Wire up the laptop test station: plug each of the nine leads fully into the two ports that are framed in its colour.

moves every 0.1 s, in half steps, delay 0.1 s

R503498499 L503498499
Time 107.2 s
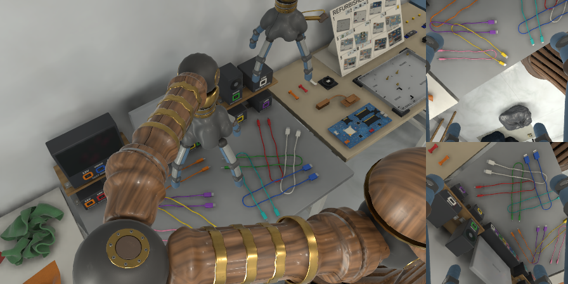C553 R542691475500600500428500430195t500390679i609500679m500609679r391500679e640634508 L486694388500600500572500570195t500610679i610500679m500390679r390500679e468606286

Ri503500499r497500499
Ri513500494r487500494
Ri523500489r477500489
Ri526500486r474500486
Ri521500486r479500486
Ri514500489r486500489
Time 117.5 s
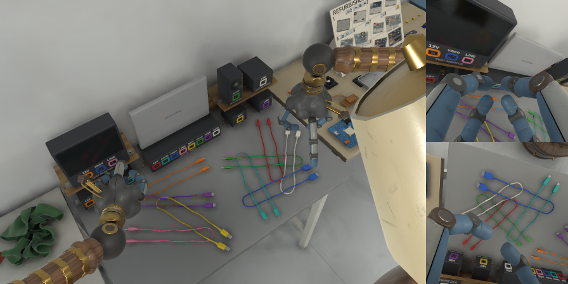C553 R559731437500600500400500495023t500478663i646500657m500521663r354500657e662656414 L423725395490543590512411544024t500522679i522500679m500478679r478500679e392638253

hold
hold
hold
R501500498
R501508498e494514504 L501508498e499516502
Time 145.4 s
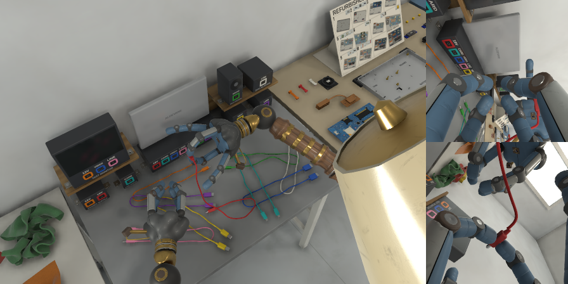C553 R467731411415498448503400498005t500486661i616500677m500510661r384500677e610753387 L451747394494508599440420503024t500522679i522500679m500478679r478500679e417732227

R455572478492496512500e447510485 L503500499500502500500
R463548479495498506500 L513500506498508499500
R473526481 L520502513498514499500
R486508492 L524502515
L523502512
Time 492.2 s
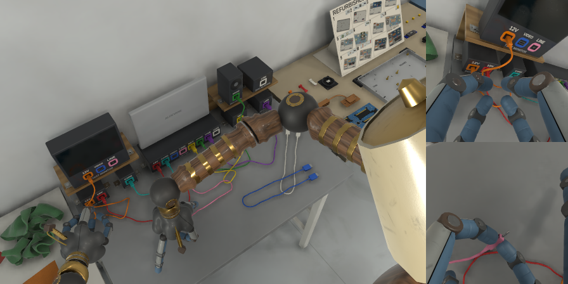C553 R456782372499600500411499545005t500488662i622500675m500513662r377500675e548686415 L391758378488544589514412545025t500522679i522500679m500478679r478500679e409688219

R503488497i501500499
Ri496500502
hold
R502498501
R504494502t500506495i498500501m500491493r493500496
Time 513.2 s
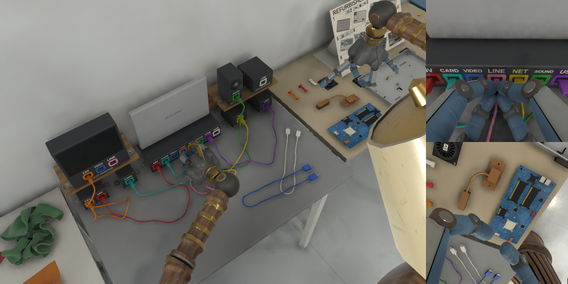C553 R624746505500600500523500403021t500480663i646500657m500520663r354500657e677676415 L462785452449545574540437566007t500513679i513500679m501486679r487499679e453747306

L498498495r516492490
L498500495
Lm490517490
hold
hold
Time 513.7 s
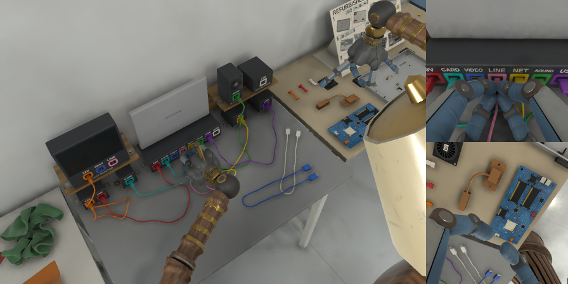C553 R624747506500600500523500403021t500480663i646500657m500520663r354500657e678676415 L462785451449544574541437566006t500513679i513500679m501488679r488500679e453748305

Lm489516490
R497496497 Lt500496499i496500499m494510495r509495495
R484494486 Lt500494499i494500499m497503498r503498498
R466492474500504500500 L501498498t500494499i494500499m498502499r502499499
R443494461500508500500 Lt500493499i492500501m499502499r502499499
R425500451500514500500e485518509 Lt500501499i496500501m499501499r501499499
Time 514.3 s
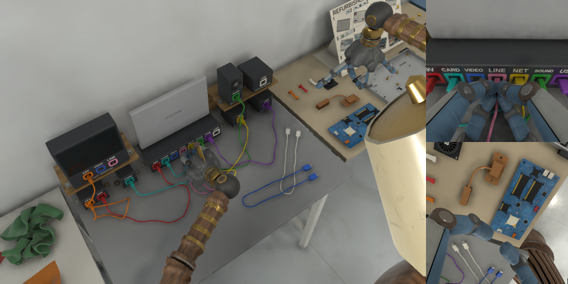C553 R619746502500600500521500402021t500480663i646500657m500520663r354500657e678675415 L462784451449544574541436566005t500511680i512499681m501486680r486500680e453748305

R414504444500518500500 L497498501495500496500t500508499i507501497m498496499r496499499
R407508438500520500500 L497498503490500493500t500516500i513501495m498489498r489499498
R404510435498520499500 L497496503486500492500t500513499i515500497m498485498r485499498
R402510434497520501500 L497496501485500489500t500507499r485499499
R402510436499518502500 L498494499485500489500m500495501r488499501
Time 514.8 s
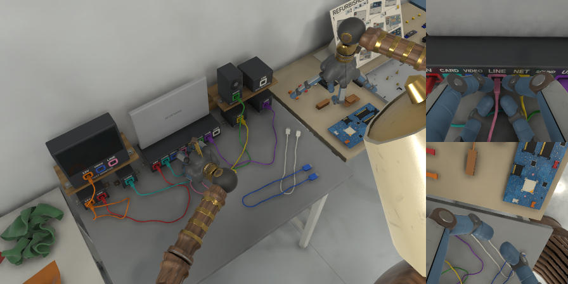C553 R594748486501600501503501400021t500480663i646500657m500520663r354500657e674679417 L461785452451552570537440571030t500525680i522500679m499476677r477500677e452745307

R402512434499518502500e457526522 L500494500486502492500i502500500m501500501
R404514435499518502500e449526525 L501494498490502493500
R403516437499516502500e445526526 L502492496r497500502e491482516
R402514436500516500500e439524528 L503484493498500499500m500501501r499500502e485478513
R402516436498516499500 L506478487r500501502e483480508
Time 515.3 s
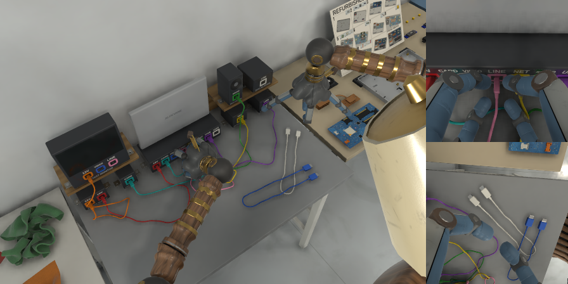C553 R565753467500600501484501401021t500480663i646500657m500520663r354500657e660686424 L462783452455561565534444576033t500526679i526500679m500473679r469499678e448740311

R403516439498516499500 L507472479r502501501
R403518439498516499500 L507464470502500496500r504501500
R401520438499516497500 L500448461507500490500r505500500
R401520438498516495500 L491436452514500482500t500497500i497500500m500504500
R403520439497516492500 L484430449522502475500t500499500i499500500m500501500r503500500e450496431
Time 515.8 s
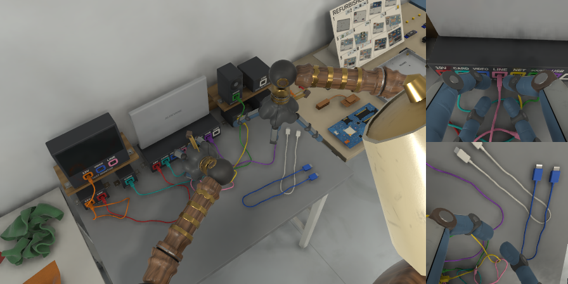C553 R540758452503600499470500405021t500480663i646500657m500520663r354500657e643690430 L463773445459561568531440573032t500526679i526500679m500474679r472500679e444739307

R402524440497518492500 L477428448525504469500t500494497i492500496m500508496r508500496e447494419
R403526443497518492500 L471426447526504468500t500498500i498500500m500502500r504500500e466508410
R403528443496518494500 L470426449526502468500t500495498i494500497m500507497r507500497e481516406
R404530446496516494500 L468424450526504468500t500491496i487500494m500514493r514500493e486516408
R407534449495514491500 L466424449524504467500t500502501i502500502m500498501r499500501e489512412
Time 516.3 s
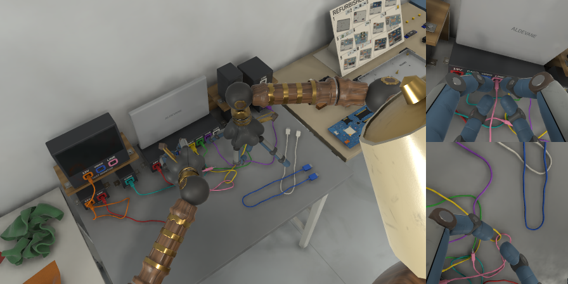C553 R513766436510599494453500412021t500480663i646500657m500520663r354500657e613694433 L457753431477552582512418556019t500520677i519500677m500481677r480500677e435742283

R416538458495510491500 L463426450524504467500i505500503e492508415
R429540468495504491500 L460428453525506465500t500506503i508500504e493504418
R451536482 L461430454525506465500
R471530496500500500500 L464434458525506465500
R491516500 L471440463521506468500e470466434
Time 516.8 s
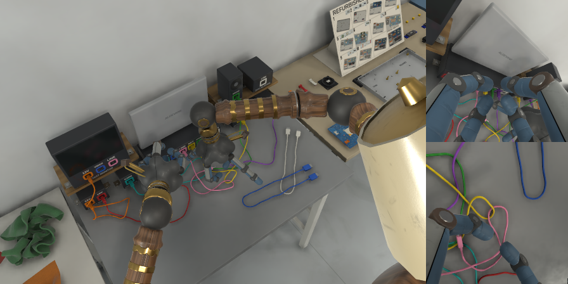C553 R493777427518598489448500415021t500480663i646500657m500520663r354500657e585699428 L446731417497535594483407534025t500522679i522500678m500478679r478500679e433744255

R502504501 L473448468519506473500e460454443
L478460475513506482500e470464460
R502498501500500500500 L484470482507504490500
R502498501 L492482490
hold
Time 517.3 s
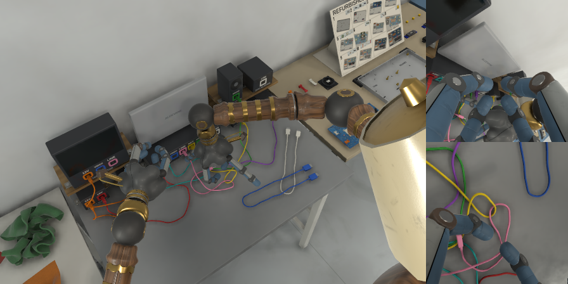C553 R493778427518598489448500415021t500480663i646500657m500520663r354500657e584699428 L441721411505525597470408525025t500522679i522500678m500478679r478500679e427736245

L504498500500500500500
hold
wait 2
R504498500 L504498500
hold
L504498500
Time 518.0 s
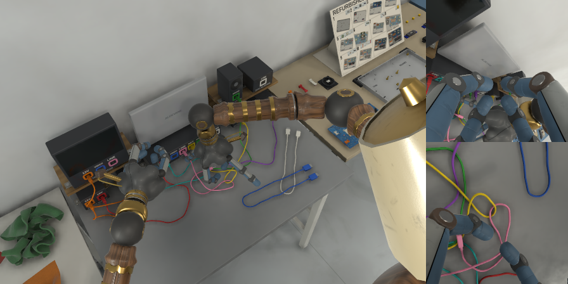C553 R493778427518598489448500415021t500480663i646500657m500520663r354500657e584699428 L441721411505525597470408525025t500522679i522500678m500478679r478500679e427736245

hold
hold
R522506499
R541514501
R550516501 L504498500
R550514501
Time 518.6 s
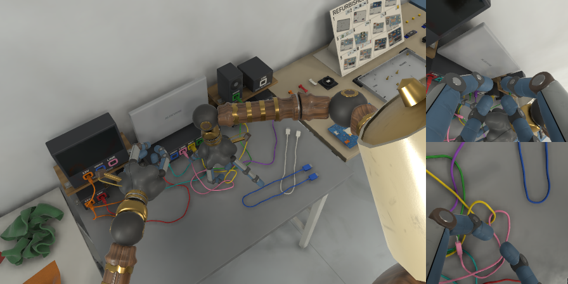C553 R497780427518598489448500415021t500480663i646500657m500520663r354500657e589700429 L441721411505525597470408525025t500522679i522500678m500478679r478500679e427736245

R548514500
R542516499
R527524499
R511530500e500522491
R503526499
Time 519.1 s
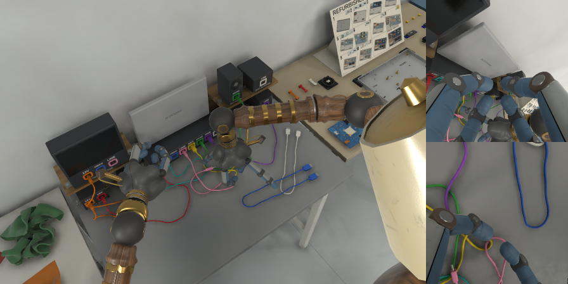C553 R509785428518598489448500415021t500480663i646500657m500520663r354500657e600704429 L442721412505525597470408525025t500522679i522500678m500478679r478500679e427736245

R501516498
R504508495
R507502490
R513500482r502500502
R517500477
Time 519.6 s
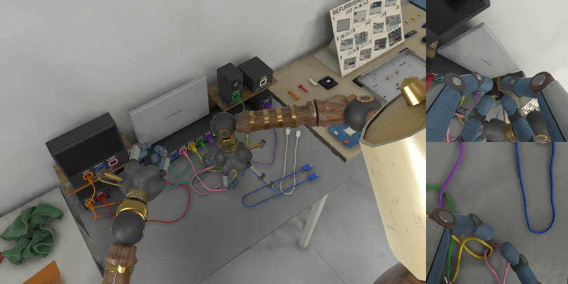C553 R509789427517598490448500415021t500480663i646500657m500520663r352500655e600707428 L441721412505525597470408525025t500522679i522500678m500478679r478500679e427736245

R512498483r504500504
R505492494r504501504 L503498499
R498474504r504501504
R493456510r504501503
R491450511500498500500r501500501
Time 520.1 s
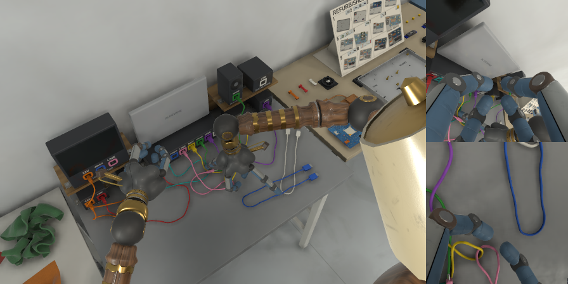C553 R511785425518598490448500415021t500480663i646500657m500520663r355500658e602704429 L441721412505525597470408525025t500522679i522500678m500478679r478500679e427736245

R488454508499494502500r499500499
R479458508500482504500r498500498
R469462510504468506500
R457468513505460509500r497500497
R448476518504456511500
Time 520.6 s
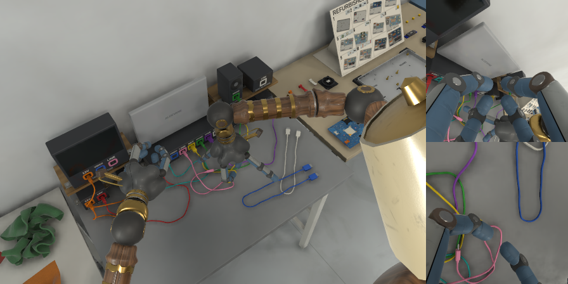C553 R505775427516598493460500408021t500480663i646500657m500520663r358500661e598698431 L441721412505525597470408525025t500522679i522500678m500478679r478500679e427736245

R443484520503454512500
R443492520503454512500
R444500521501454513500
R446506522501454513500
R452512518500458511500
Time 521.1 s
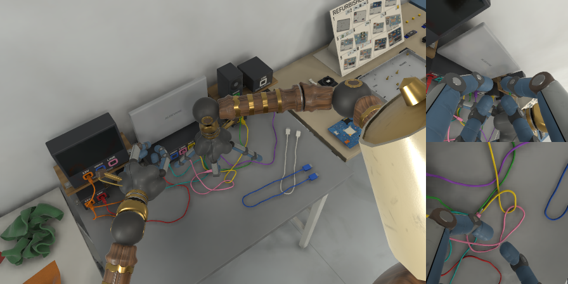C553 R488771433507600500504499400021t500480663i646500657m500520663r356500660e588692431 L441721412505525597470408525025t500522679i522500678m500478679r478500679e427736245

R461518513500466511500
R474526510500480509500
R484530506500492504500
R495520502
hold
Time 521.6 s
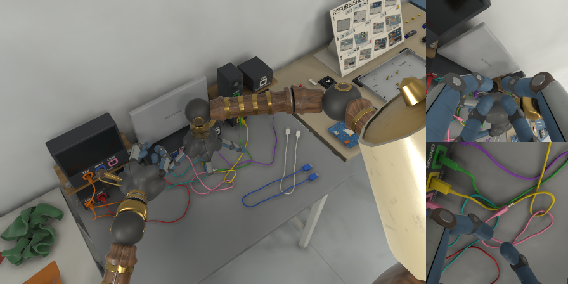C553 R478777437500600500530499405021t500480663i646500657m500520663r356500660e581694429 L441721412505525597470408525025t500522679i522500678m500478679r478500679e427736245

hold
hold
R511502505500510500500
R520508509500522500500
R525512509500526500500e516520498
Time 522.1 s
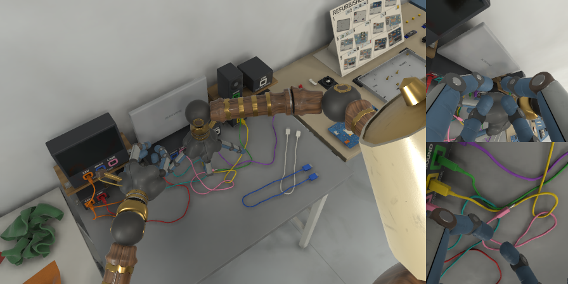C553 R478779438500600500527500404021t500480663i646500657m500520663r356500660e582695429 L441721411505525597470408525025t500522679i522500678m500478679r478500679e427736245

R524514506500522500500e515524496
R517532506500514500500e505522494
R511550505e500524491
R506550501e494526489
R503536499
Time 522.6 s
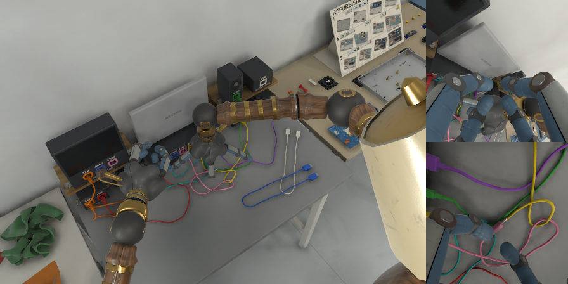C553 R483787440500600500511500401021t500480663i646500657m500520663r356500660e586700428 L441721412505525597470408525025t500522679i522500678m500478679r478500679e427736245

R503524499
R503518497r496500497
hold
Rr499500498
hold
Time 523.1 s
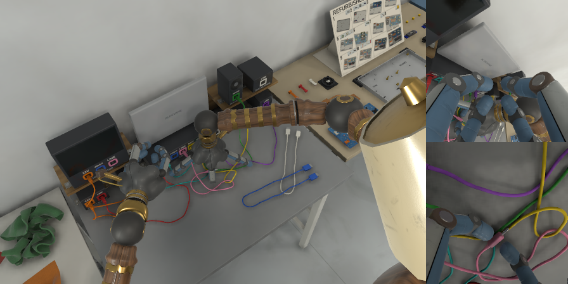C553 R483793440500600500511500401021t500480663i646500657m500520663r353500656e586704426 L441721412505525597470408525025t500522679i522500678m500478679r478500679e427736245

R503500499t500505500m500495500r501500501
Rr501500502
Rt500505500m500495500
Rt500505500m500495500
Rt500505500m500495500r502500502
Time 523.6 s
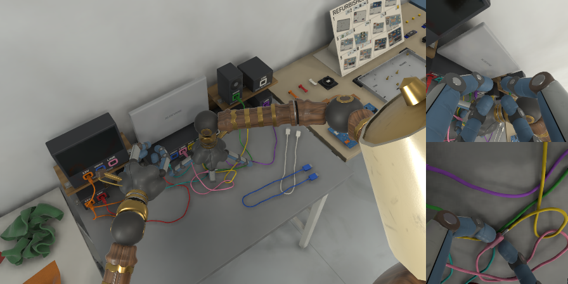C553 R483794440500600500511500401011t500484663i646500657m500515663r352500656e586704426 L441721412505525597470408525025t500522679i522500678m500478679r478500679e427736245

Rt500505500m500495500
Rt500502498i499500501m500496497r502500502
Rt500505496i496500504m500492494r505500504
Rt500507494i493500506m500489492r509500508
Ri491500507
